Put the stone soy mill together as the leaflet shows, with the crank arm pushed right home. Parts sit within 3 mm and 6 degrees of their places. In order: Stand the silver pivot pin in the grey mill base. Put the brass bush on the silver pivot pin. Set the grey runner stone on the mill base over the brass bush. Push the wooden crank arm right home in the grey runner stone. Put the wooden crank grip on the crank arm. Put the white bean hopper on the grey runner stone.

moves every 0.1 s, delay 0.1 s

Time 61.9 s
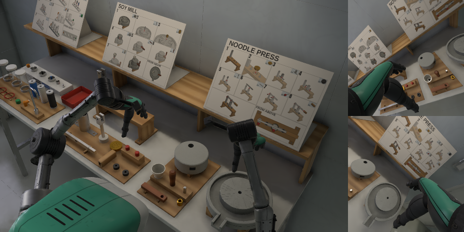C539 R555691437501600500550500586096t515488623i521606624m504606625r487607622l472604602e560704361 L468687470500600500449500414096t515512623i521394624m504394625r487393622l472396602e394697456

hold
R499495499e499494498 L499495499
R498486497501500500500e498482491 L498487497e500490497
R498476496e496470486 L498477496501500499500e500481495
R499472496e495466487 L498473496e501477494
R499472499e493465489 L499472499e502476493
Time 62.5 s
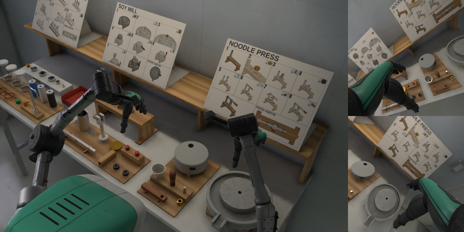C539 R555683436501600501550499586096t515488623i521606624m504606625r487607622l472604602e559697358 L467679469501600501449501414096t515512623i521394624m504394625r487393622l472396602e394693455

R500478502e494471493 L501478501e505481495
R502484503e496475493 L502484503e503484496
R502490503e497479492 L502489504500500501500e499486497
R501498502499500500500e499490495 L501497502e499494499
L501502501
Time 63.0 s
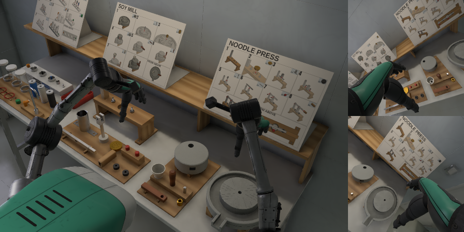C539 R555674437500600500550500586096t515488623i521606624m504606625r487607622l472604602e556682353 L467670470500600501449501414096t515512623i521394624m504394625r487393622l472396602e395682452

L501501501
L500500501499500500500
hold
hold
B505502496
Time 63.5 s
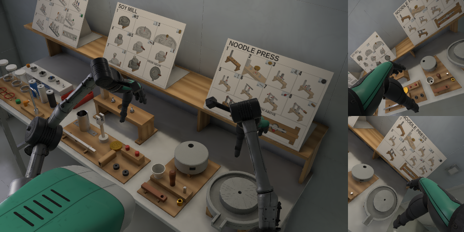C539 R555674437500600500550500586096t515488623i521606624m504606625r487607622l472604602e556681353 L468671470500600500449500414096t515512623i521394624m504394625r487393622l472396602e395682452

R500499499 B512505491
B520508485
B526510481
B530512478
B532513476
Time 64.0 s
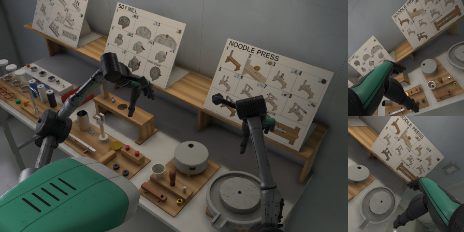C539 R561674441500600500554500584096t515488623i521606624m504606625r487607622l472604602e558681356 L475670478500600500445500417096t515512623i521394624m504394625r487393622l472396602e401682462

B532513476
B530512478
B525510481
B519507486
B511504492
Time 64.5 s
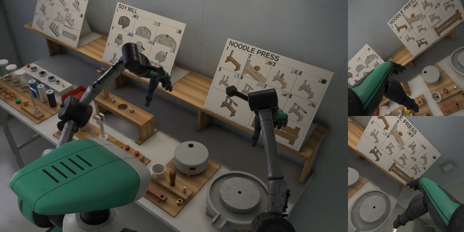C539 R572675448500600499561500579096t515488623i521606624m504606625r487607622l472604602e561681363 L489671491500600500438500421096t515512623i521394624m504394625r487393622l472396602e414682481

hold
L498498496
hold
hold
hold
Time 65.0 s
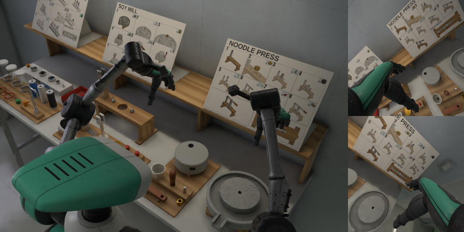C539 R572674447501600500562500579096t515488623i521606624m504606625r487607622l472604602e562681364 L490670491500600500437500422096t515512623i521394624m504394625r487393622l472396602e416682484

hold
hold
hold
hold
R500500500i501500500r500494501l500499500 L500500500
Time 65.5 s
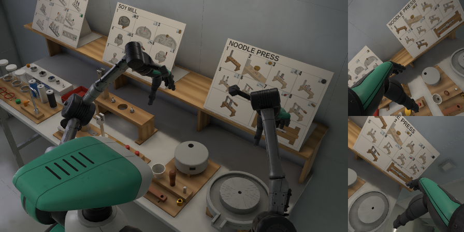C539 R573674447500600500562500579096t515488623i521606624m504606625r487607622l472604602e562681364 L491670492500600500438500422096t515512623i521394624m504394625r487393622l472396602e416682484

Ri502500500m501500500r500467498l502482507
Rm502500500r502439474l505451500
Ri502500500r502446453l507438474
Rr504472453l505458454
Rr502494474l503485462
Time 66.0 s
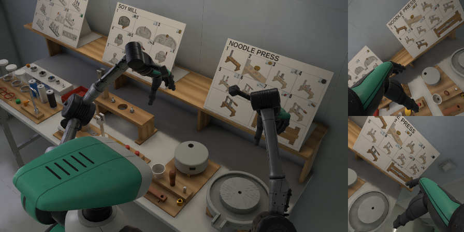C539 R573674448500600500562500579096t515488623i524605624m506606625r490542585l477543590e562681364 L491671492500600500438500422096t515512623i521394624m504394625r487393622l472396602e416682484

Rr500499492l500501483
Rr500500494l501501494
Rl501501496
R500500500501500501500r500500498l501500498
R500500501503499502500r500500499l500500499
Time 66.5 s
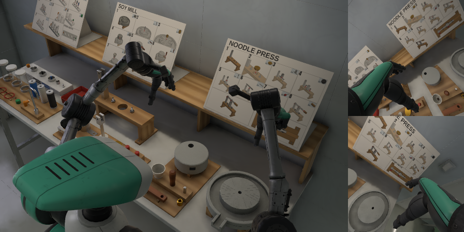C539 R573674448500600500562500579096t515488623i524605624m506606625r490540566l479539560e562681364 L491671492500600500438500422096t515512623i521394624m504394625r487393622l472396602e416682484

R500500502505499504500e502500493
R499500502507499506500
R499499502509499509500e504504488
R498499502511498511500e504504485
R497496502513498513500e504504480
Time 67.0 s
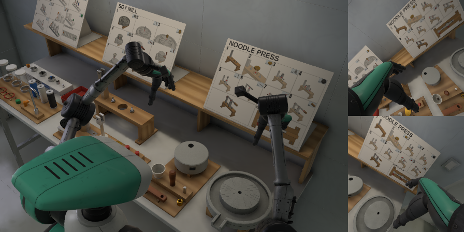C539 R572674449489599512560497580096t515488623i524605624m506606625r490540566l479539560e564683360 L491670492500600500438500422096t515512623i521394624m504394625r487393622l472396602e416682484

R496496502515499517500e505509481
R492490505518501521500e504508479
R482488508518502528500e503508482
R472486512517502534500e503510488
R466484516515503539500e503512494
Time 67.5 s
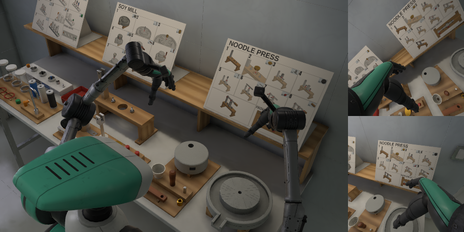C539 R564669453453580538562498579096t515488623i524605624m506606625r490540566l479539560e566686350 L491670492500600500438500422096t515512623i521394624m504394625r487393622l472396602e416682484

R463481516512503543500e503513498
R465477513509502548500e502511497
R469474509506501552500
R473469505503501555500
R480470503500500559500
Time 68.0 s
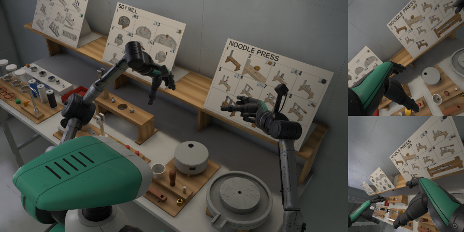C539 R545655460415512551551536578096t515488623i524605624m506606625r490540566l479539560e567692348 L491670492500600500438500422096t515512623i521394624m504394625r487393622l472396602e416682484

R489469501497498562500
R498472500494495565500e501513495
R506476499492493567500e501512495
R513481500489492568500e501514496
R518487502488489570500e501514498
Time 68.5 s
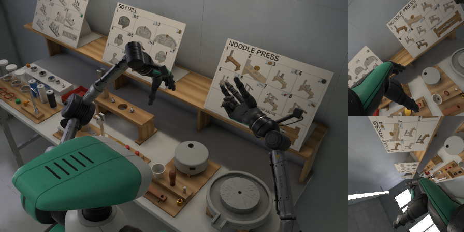C539 R544637461451429551479567571096t515488623i524605624m506606625r490540566l479539560e568699346 L491671492500600500438500422096t515512623i521394624m504394625r487393622l472396602e416682484

R517489505488488571500e500510500
R512492510488488570500e500505504
R505498513489488567500
R502511516488488565500
R500521516487489564500
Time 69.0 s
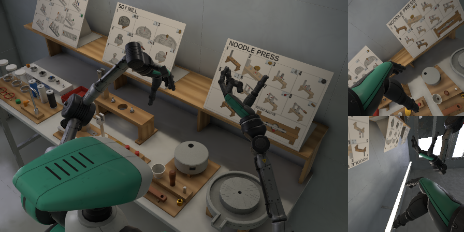C539 R554634466536437569412503548096t515488623i524605624m506606625r490540566l479539560e568703347 L491671492500600500438500422096t515512623i521394624m504394625r487393622l472396602e416683484

R497532516486491563500
R492541513484493561500e500501507
R486548510483495558500e500497505
R482552506483499555500e499494507
R478554501482502550500e499495508
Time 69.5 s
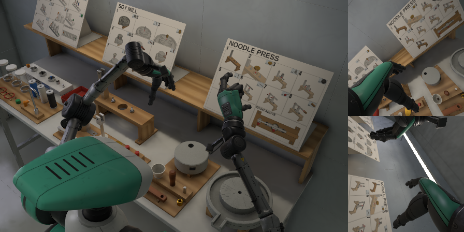C539 R551658474554518582449430549096t515488623i524605624m506606625r490540566l479539560e568702351 L491671492500600500438500422096t515512623i521394624m504394625r487393622l472396602e416682484

R475552496481505543500e499494509
R473551490481507537500e499493508
R474547485481510532500e499492508
R475545481481511528500e498493510
R477542478482512524500e498493509
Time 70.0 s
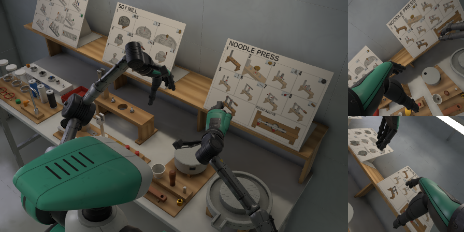C539 R537687468529575560510435576096t515488623i524605624m506606625r490540566l479539560e567700355 L491670492500600500438500422096t515512623i521394624m504394625r487393622l472396602e416682484

R480539475482513520500e499493507
R483533474483513516500e498492508
R486529474485513512500e499494506
R489524475487512509500e498494506
R491520476488511507500
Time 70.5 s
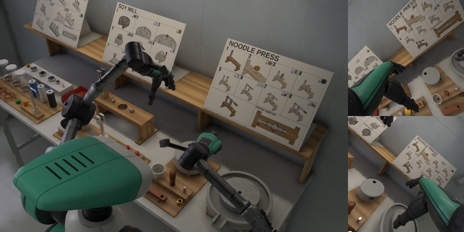C539 R527707453513594530545467583096t515488623i524605624m506606625r490540566l479539560e567697358 L491670492500600500438500422096t515512623i521394624m504394625r487393622l472396602e416682484

R493516479489509505500
R495512482491508504500
R496509486493507502500
R497506489495505501500
R498504493497503501500
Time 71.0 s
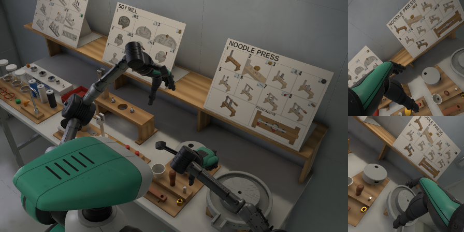C539 R524715443509599513560484579096t515488623i524605624m506606625r490540566l479539560e566696361 L491670492500600500438500422096t515512623i521394624m504394625r487393622l472396602e416682484

hold
hold
R500501501i500498501 L500501501
R500509506t500506501i500491501m500494500e500500501 L499506504497501498500e490504503
R500520513t500511501i500486501m500488500 L497513507495503495500e479506504
R500531522500500499500t500512501i500488500m500488500 L495520512492505493500e469512504
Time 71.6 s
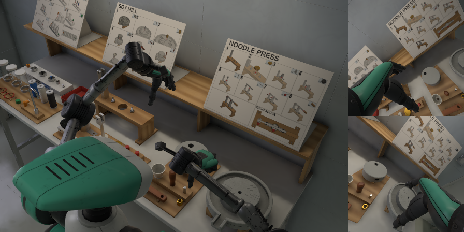C539 R524717442508599511561486578096t515489623i524602625m506605625r490540566l479539560e566696361 L491672492501600499437500422096t515512623i521394624m504394625r487393622l472396602e415683485

R499539526t500513500i500490500m500488500 L494526515489506491500e468520505
R495541526t500512500i500489500m500488500 L494528517488507489500
R491541524500500500500t500513500i500489500m500488500 L494529517488507489500
R487538522t500512500i500489500m500488500 L495529516488507490500
R485536520t500511500i500488500m500488500 L495529516487507490500
